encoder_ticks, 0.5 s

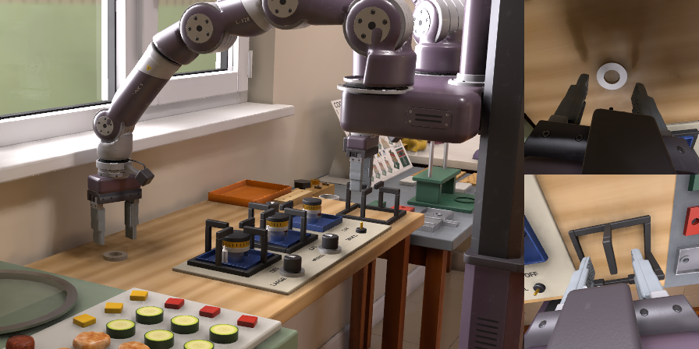R joints 37 41 46 98 -2 -5 -35, 283 -353 77, 0 0 -100, 0 -100 0, 53. L joints 8 78 18 45 0 39 -30, 560 263 48, -1 0 -100, -37 -93 0, 62. Torso joints 876. Base. Camera -432 1540 514, 45 -87 -21, -88 -47 3
2465,2515,2567,3166,2025,1995,1651,53,2144,2931,2257,2565,2046,2490,1704,62,876,0,0,2048

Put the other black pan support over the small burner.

2466,2514,2567,3165,2028,1997,1646,0,2144,2931,2257,2566,2046,2490,1705,62,876,0,0,2048
